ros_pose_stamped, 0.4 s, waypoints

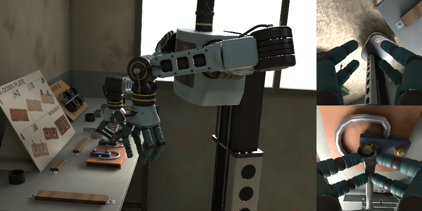R 316 -187 33, -2 -10 -99, 97 -26 1, 18, tips 19 -18 108, 19 17 108, -19 11 109, -19 -10 109. L 340 336 171, 0 1 -100, 47 -88 -1, 33, tips 19 25 131, 19 -25 131, -19 -25 131, -19 25 131. Base. Camera 591 1291 546, -28 -93 -24, -96 28 4
right_pose: {position: {x: 0.3162, y: -0.1873, z: 0.0329}, orientation: {x: 0.792, y: 0.609, z: -0.037, w: 0.035}}
right_gripper: {position: 0.0183}
right_thumb: {thumb_x: 0.0186, thumb_y: -0.0177, thumb_z: 0.1077}
right_index: {index_x: 0.0186, index_y: 0.0168, index_z: 0.1076}
right_middle: {middle_x: -0.0186, middle_y: 0.0110, middle_z: 0.1086}
right_ring: {ring_x: -0.0186, ring_y: -0.0097, ring_z: 0.1087}
left_pose: {position: {x: 0.3401, y: 0.3364, z: 0.1707}, orientation: {x: -0.970, y: -0.243, z: 0.001, w: 0.005}}
left_gripper: {position: 0.0331}
left_thumb: {thumb_x: 0.0188, thumb_y: 0.0248, thumb_z: 0.1311}
left_index: {index_x: 0.0186, index_y: -0.0245, index_z: 0.1314}
left_middle: {middle_x: -0.0186, middle_y: -0.0249, middle_z: 0.1309}
left_ring: {ring_x: -0.0186, ring_y: 0.0245, ring_z: 0.1312}
base: {forward: 0.0000, left: 0.0000, turn_left: 0.000}

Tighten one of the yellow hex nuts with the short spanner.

right_pose: {position: {x: 0.3078, y: -0.1838, z: 0.0335}, orientation: {x: 0.886, y: 0.460, z: -0.043, w: 0.028}}
right_gripper: {position: 0.0037}
right_thumb: {thumb_x: 0.0186, thumb_y: -0.0076, thumb_z: 0.1006}
right_index: {index_x: 0.0186, index_y: 0.0027, index_z: 0.0976}
right_middle: {middle_x: -0.0186, middle_y: -0.0050, middle_z: 0.0936}
right_ring: {ring_x: -0.0186, ring_y: 0.0063, ring_z: 0.0937}
left_pose: {position: {x: 0.3404, y: 0.3363, z: 0.1707}, orientation: {x: -0.970, y: -0.243, z: 0.001, w: 0.005}}
left_gripper: {position: 0.0333}
left_thumb: {thumb_x: 0.0188, thumb_y: 0.0244, thumb_z: 0.1311}
left_index: {index_x: 0.0186, index_y: -0.0246, index_z: 0.1313}
left_middle: {middle_x: -0.0186, middle_y: -0.0256, middle_z: 0.1308}
left_ring: {ring_x: -0.0186, ring_y: 0.0247, ring_z: 0.1307}
base: {forward: 0.0001, left: 0.0002, turn_left: 0.000}
